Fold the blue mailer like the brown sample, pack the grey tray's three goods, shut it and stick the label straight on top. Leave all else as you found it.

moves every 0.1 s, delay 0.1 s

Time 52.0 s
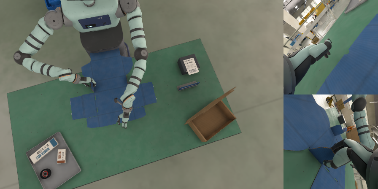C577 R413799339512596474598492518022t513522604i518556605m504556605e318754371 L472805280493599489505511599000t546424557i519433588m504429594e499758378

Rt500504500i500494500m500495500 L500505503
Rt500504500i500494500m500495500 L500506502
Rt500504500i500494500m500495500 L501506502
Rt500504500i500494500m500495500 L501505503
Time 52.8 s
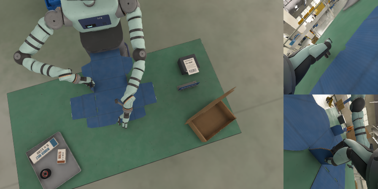C577 R413799339512596474598492518001t513530605i518542606m503543606e318754371 L472812280493599490505511599000t546424557i519433588m504429594e496760378

R503487502t502519492i499488495m500495497 L500501503
R504481503t504529484i498482490m501492494
R505476503t504531483i496481490m501491494
R505475502t504532483i494480489m500490494
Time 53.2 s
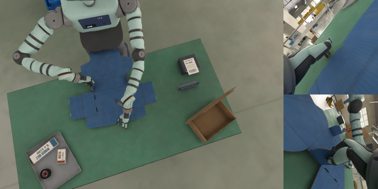C577 R414792340512596474598492518000t513532604i520541605m505543605e318750370 L471814280493599489505511599000t546424557i519433588m504429594e496760378

R504477502t504530484i496479488m499488494
R503485502
hold
hold
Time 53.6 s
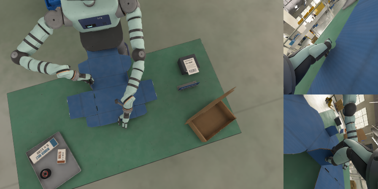C577 R415785340512596474598492518000t512532604i518541605m503543605e319747369 L471814280493599489505511599000t546424557i519433588m504429594e496760378

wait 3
R501498501
hold
R501498501
hold
hold
R501499501 L500498508
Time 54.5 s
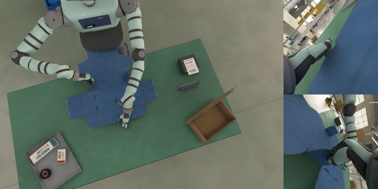C577 R415785340512596474598492519000t512532604i518540605m502543605e319747369 L471814280493599489505511599000t546424557i519433588m504429594e496760378

R500500501 L499498513
R500501501 L498498515
L498498516
R500500501 L498499516
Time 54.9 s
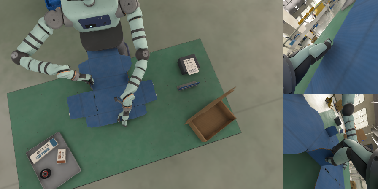C577 R415786340512596474598492518000t512532604i518541605m502543605e319747369 L471814285493599489505511599000t546424557i519433588m504429594e504764381

R500502501 L497498514
R499509501 L498498509
R497516501 L499497504
R496520500 L500497502
